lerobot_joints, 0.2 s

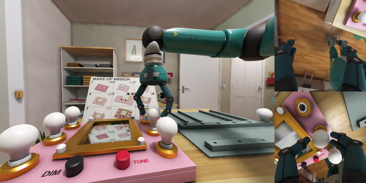R joints 100 69 -62 115 -83 95 21, 449 -181 102, 0 -1 -100, -66 -75 1, 52, tips 0 -36 145, 12 34 146, -12 34 147. L joints 28 121 21 127 -52 90 -40, 320 301 218, 0 0 -100, 0 -100 0, 126, tips 0 75 145, 12 -74 147, -12 -74 147. Torso joints 416. Base. Head -20 2. Camera 186 -31 177, 94 -34 -3, -34 -94 0
{"right_j1.pos": 99.6, "right_j2.pos": 68.9, "right_j3.pos": -62.0, "right_j4.pos": 115.1, "right_j5.pos": -82.8, "right_j6.pos": 95.5, "right_j7.pos": 20.7, "right_grip.pos": 41, "right_thumb_x.pos": 0.0, "right_thumb_y.pos": -35.5, "right_thumb_z.pos": 145.1, "right_index_x.pos": 11.5, "right_index_y.pos": 33.8, "right_index_z.pos": 146.0, "right_middle_x.pos": -11.5, "right_middle_y.pos": 34.1, "right_middle_z.pos": 146.5, "left_j1.pos": 27.5, "left_j2.pos": 120.6, "left_j3.pos": 21.1, "left_j4.pos": 127.4, "left_j5.pos": -51.8, "left_j6.pos": 90.3, "left_j7.pos": -40.1, "left_grip.pos": 100, "left_thumb_x.pos": 0.0, "left_thumb_y.pos": 75.1, "left_thumb_z.pos": 145.4, "left_index_x.pos": 11.5, "left_index_y.pos": -74.1, "left_index_z.pos": 146.5, "left_middle_x.pos": -11.5, "left_middle_y.pos": -74.1, "left_middle_z.pos": 146.5, "t1.pos": 415.8, "forward.pos": 0.0, "left.pos": 0.0, "turn_left.pos": 0.0, "pan.pos": -19.9, "tilt.pos": 1.6}

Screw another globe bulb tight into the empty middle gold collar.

{"right_j1.pos": 99.4, "right_j2.pos": 68.7, "right_j3.pos": -61.8, "right_j4.pos": 115.0, "right_j5.pos": -82.6, "right_j6.pos": 95.7, "right_j7.pos": -6.8, "right_grip.pos": 42, "right_thumb_x.pos": 0.0, "right_thumb_y.pos": -35.0, "right_thumb_z.pos": 145.1, "right_index_x.pos": 11.5, "right_index_y.pos": 33.4, "right_index_z.pos": 146.1, "right_middle_x.pos": -11.5, "right_middle_y.pos": 34.4, "right_middle_z.pos": 146.5, "left_j1.pos": 27.4, "left_j2.pos": 120.6, "left_j3.pos": 21.0, "left_j4.pos": 127.4, "left_j5.pos": -51.8, "left_j6.pos": 90.2, "left_j7.pos": -40.1, "left_grip.pos": 100, "left_thumb_x.pos": 0.0, "left_thumb_y.pos": 75.2, "left_thumb_z.pos": 145.4, "left_index_x.pos": 11.5, "left_index_y.pos": -74.1, "left_index_z.pos": 146.5, "left_middle_x.pos": -11.5, "left_middle_y.pos": -74.1, "left_middle_z.pos": 146.5, "t1.pos": 416.2, "forward.pos": -0.1, "left.pos": -0.1, "turn_left.pos": 0.0, "pan.pos": -19.8, "tilt.pos": 1.6}
